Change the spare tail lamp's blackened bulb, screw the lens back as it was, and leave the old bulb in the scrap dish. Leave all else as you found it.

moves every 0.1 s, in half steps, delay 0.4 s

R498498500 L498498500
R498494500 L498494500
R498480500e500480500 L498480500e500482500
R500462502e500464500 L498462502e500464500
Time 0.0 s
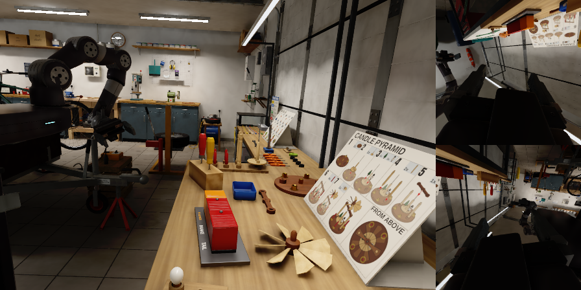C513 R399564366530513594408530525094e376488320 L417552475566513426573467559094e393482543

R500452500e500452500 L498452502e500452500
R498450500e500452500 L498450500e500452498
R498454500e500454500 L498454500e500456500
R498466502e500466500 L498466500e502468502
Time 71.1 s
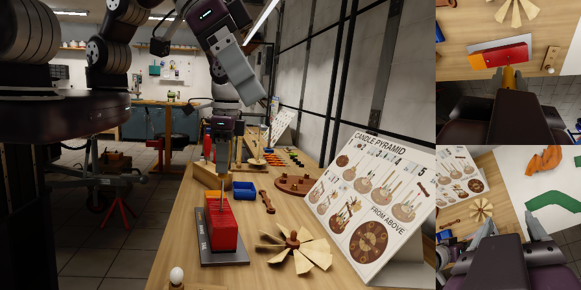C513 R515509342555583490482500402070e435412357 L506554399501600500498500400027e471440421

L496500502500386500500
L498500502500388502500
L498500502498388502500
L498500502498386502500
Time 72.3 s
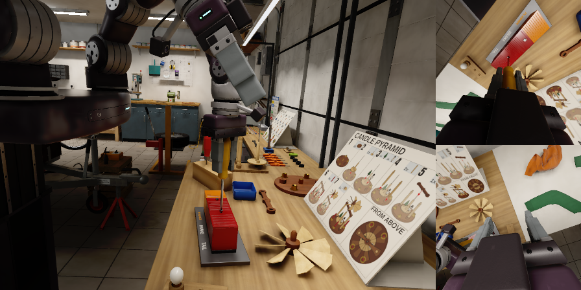C513 R515509342555583490482500402070e435412357 L506553399500600500573500568027e471440421

L498498500500610498500
L498498502500610498500
L498498502500610500500
L498498502502610500500
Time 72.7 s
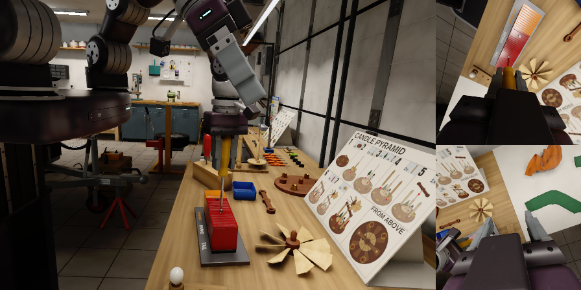C513 R515509342555583490482500402070e434412357 L506552400499600500598501521027e470439422

L498498502502610498500
L498498502500610498500
L498498502500610500500
L498498502502610500500
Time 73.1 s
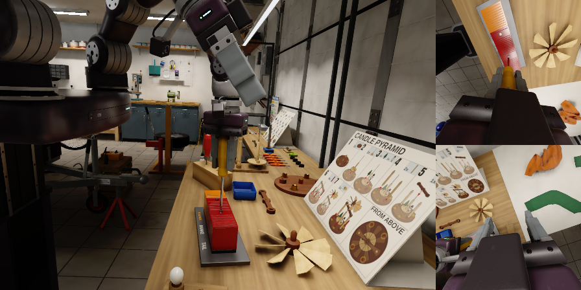C513 R515509342555583490482500402070e435412357 L506552399500600500582501443027e470439422

L498498502502610500500
L498498500500610498500
L498498500500610498500
L496498502502612500500
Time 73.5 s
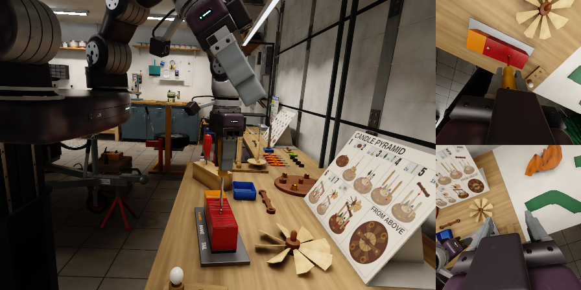C513 R515509342555583490482500402070e435412357 L506552400500600500525500403027e470439422

L496498502502612500500
L498498502500610498500
L498498502500610498500
L498498502502610498500
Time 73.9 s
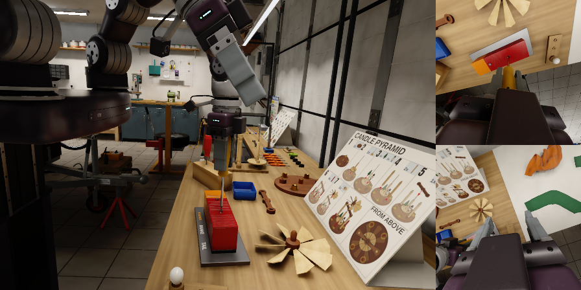C513 R515509342555583490482500402070e435412357 L506552399500600500447500415027e470439422

L498498502502610500500
L498498502500610500500
L498498502500606498500
L498498502500578498500
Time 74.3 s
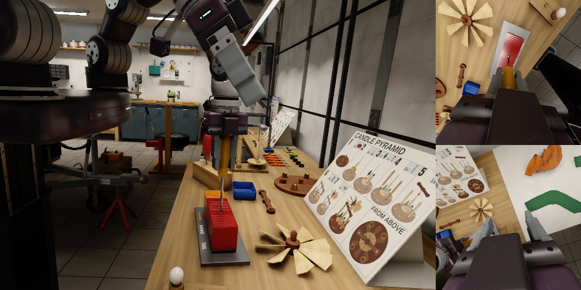C513 R515509342555583490482500402070e435412357 L506552399500600500400500491027e470439422

L498500500500546500500
L498504500500532500500
L498508502500524500500
L498506502500480500500
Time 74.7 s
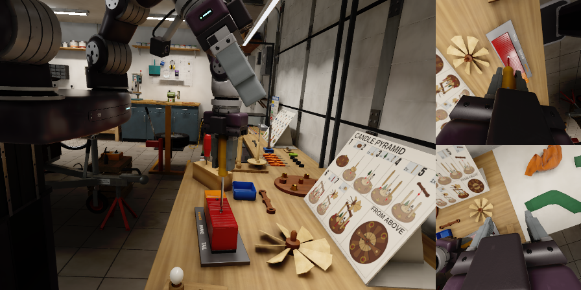C513 R515509342555583490482500402070e435412357 L506552400500600500419500559027e470439422

L498502502500428500500
L498500502500398500500
L498500502500390500500
L498500502498386500500
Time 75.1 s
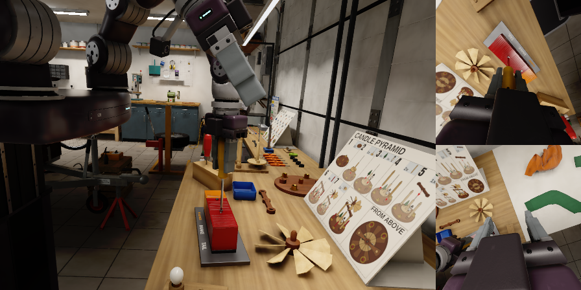C513 R515509342555583490482500402070e435412357 L506553399500600500425500566027e471440422

L498500504498386500500
L498500504498386502500
L498500502500386502500
L498500502500386502500
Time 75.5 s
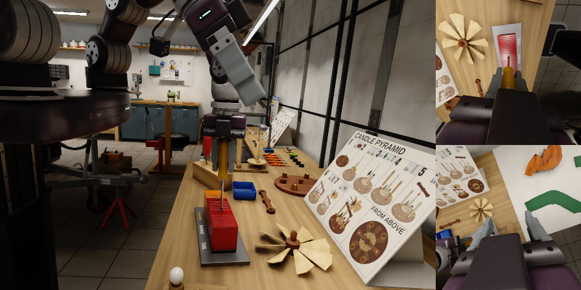C513 R515509342555583490482500402070e435412357 L506553399500600500400500505027e471440421

L496500502500388500500
L496500502500388500500
L498500502498388502500
L498500504498386502500
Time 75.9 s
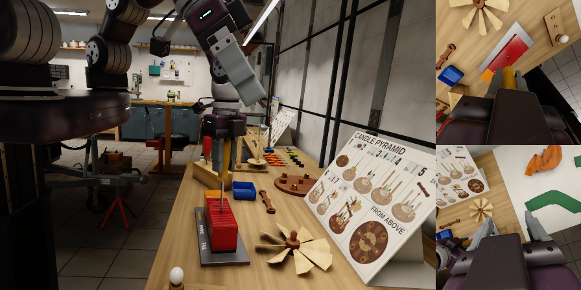C513 R515509342555583490482500402070e435412357 L506553399500600500438500422027e471440422

L496500502498386502500
L496500502500388500500
L496500502500388500500
L498500502498386502500
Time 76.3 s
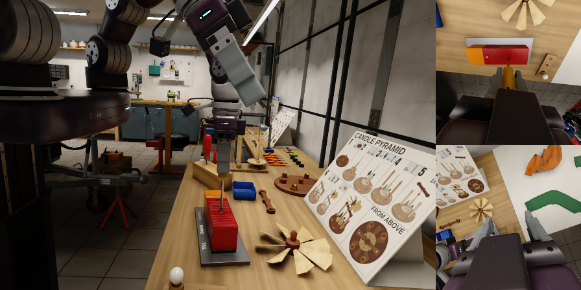C513 R515509342555583490482500402070e435412357 L506553399500600500506500400027e470440421

L498500502498386502500
L496502502498388502500
L496502502500394500500
L496502502500432500500
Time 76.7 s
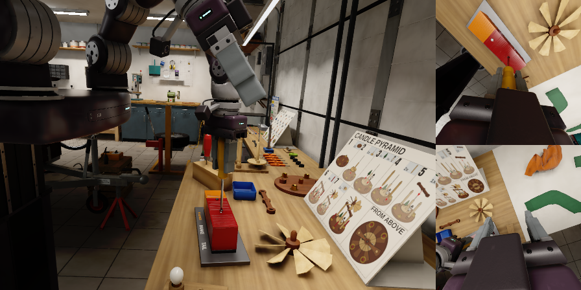C513 R515509342555583490482500402070e435412357 L506553399500600500584500446027e471440421

hold
hold
hold
Re490512502 L498494502500506500500e494504504
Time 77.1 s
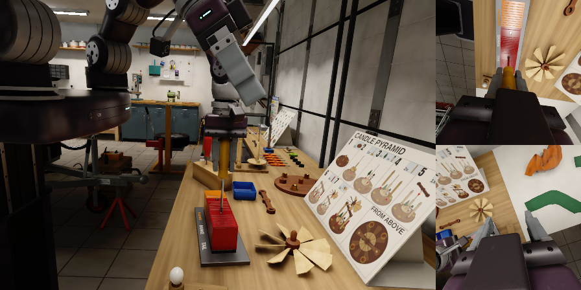C513 R515509342555583490482500402070e435412357 L506553399500600500599500513027e471440422

L498490502500518500500
L498488502500554500500
L498492502500590500500
L498498502502606500500
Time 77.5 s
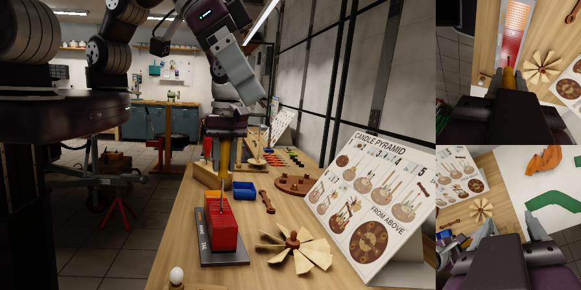C513 R515509342555583490482500402070e435412357 L506553399500600500599500514027e470440422

L498498500502610498500
L498498500500610498500
L498498502500610500500
L498498502500610500500
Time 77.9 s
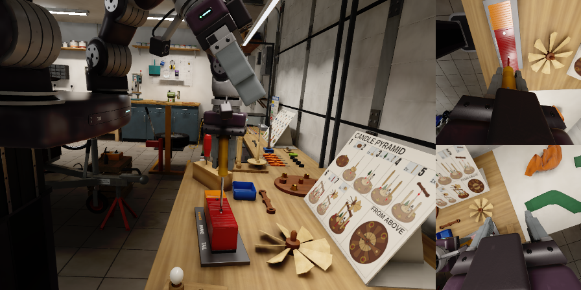C513 R515509342555583490482500402070e433413357 L506552400499600500595501467027e469440422

L498498502500610500500
L498498502502610498500
L498498502502610498500
L496498500500612500500
